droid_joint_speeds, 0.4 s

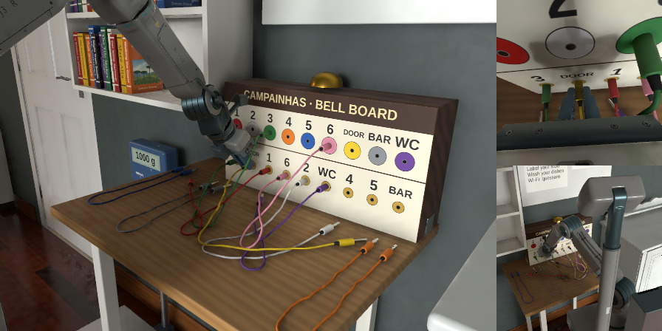R joints -26 52 -10 88 -9 1 21, 744 217 76, 63 12 -77, 18 -98 0, 12. Torso joints 575. Camera 160 -542 394, 58 75 -32, 79 -61 1

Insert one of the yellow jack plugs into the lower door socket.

[0.02, 0.00, 0.02, -0.01, -0.01, 0.01, -0.01, 0.78, 0.000]
